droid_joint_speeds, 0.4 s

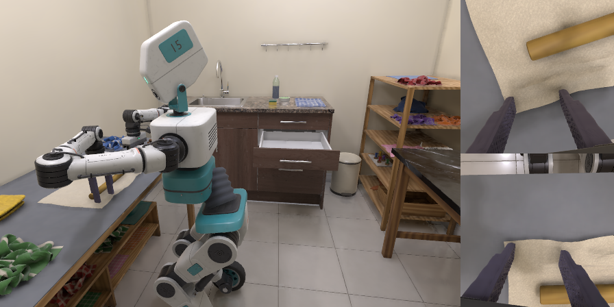R joints 87 42 -77 124 -86 100 -87, 353 -146 812, 0 0 -100, 20 98 0, 63. L joints 97 44 -88 123 97 -93 68, 363 152 813, 0 0 -100, -19 -98 0, 63. Torso joints 202. Base. Camera -286 1062 1351, 13 -93 -35, -99 -13 -2

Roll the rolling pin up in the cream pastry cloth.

[-0.02, 0.04, 0.01, 0.03, -0.01, 0.00, -0.34, 0.48, 0.00, 0.04, -0.01, 0.03, -0.01, 0.01, 0.31, 0.48, 0.000, 0.000, 0.000, 0.000]
